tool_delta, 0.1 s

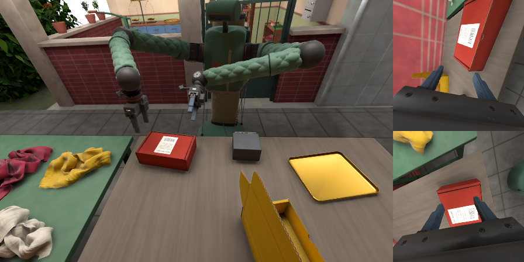R -270 465 627, -1 100 -5, 24 5 97, 70. L -51 479 711, -22 45 -87, 11 89 43, 70. Base. Camera 635, -4 63 77, 100 6 0

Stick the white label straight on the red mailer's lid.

R539486482496501501500 L483495489493500501500 B500500500
